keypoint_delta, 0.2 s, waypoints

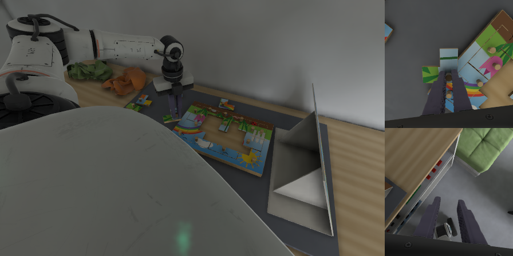R 393 264 -135, 25 97 3, 10 0 -100, 34. L -64 487 532, 0 100 0, 92 0 39, 12. Base. Head 55 47. Camera 568, 0 73 68, 100 0 0

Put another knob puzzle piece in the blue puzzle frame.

R500500500499500500499500500 L569500487490501482511501519 B500500500 E499500
